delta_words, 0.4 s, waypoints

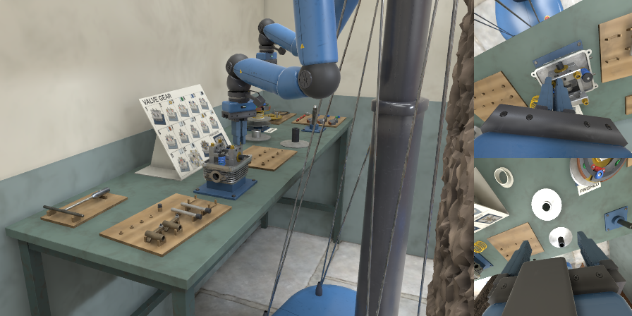R 127 219 1827, 0 100 0, 60 0 80, 94. L 5 329 1245, 0 100 0, -86 0 -52, 9. Base. Camera 484, 0 30 95, 100 0 0

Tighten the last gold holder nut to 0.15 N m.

R right 0 L away 1 cw 53 close 9 B500500500
